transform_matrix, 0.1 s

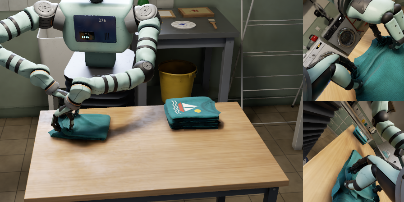R 388 -72 35, 7 10 -99, 7 99 11, 30, tips 12 18 104, 18 61 105, 3 61 106. L 510 -66 35, 0 10 -99, 0 99 10, 31, tips 12 -18 104, 18 -61 105, 3 -61 105. Base. Camera 2002 331 941, -89 -3 -46, -5 100 2
right matrix: -0.995 0.068 0.074 0.388 0.075 0.992 0.101 -0.072 -0.067 0.106 -0.992 0.035; gripper: 0.030; thumb: 0.012 0.018 0.104; index: 0.018 0.061 0.105; middle: 0.003 0.061 0.106
left matrix: -1.000 0.003 -0.004 0.510 0.002 0.995 0.103 -0.066 0.005 0.103 -0.995 0.035; gripper: 0.031; thumb: 0.012 -0.018 0.104; index: 0.018 -0.061 0.105; middle: 0.003 -0.061 0.105
base: 0.000 0.000 0.000

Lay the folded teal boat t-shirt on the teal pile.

right matrix: -0.995 0.068 0.070 0.388 0.072 0.996 0.059 -0.076 -0.066 0.064 -0.996 0.038; gripper: 0.039; thumb: 0.012 0.011 0.104; index: 0.018 0.068 0.105; middle: 0.003 0.068 0.106
left matrix: -1.000 0.003 -0.001 0.510 0.002 0.998 0.065 -0.071 0.001 0.065 -0.998 0.036; gripper: 0.040; thumb: 0.012 -0.011 0.104; index: 0.018 -0.068 0.105; middle: 0.003 -0.068 0.105
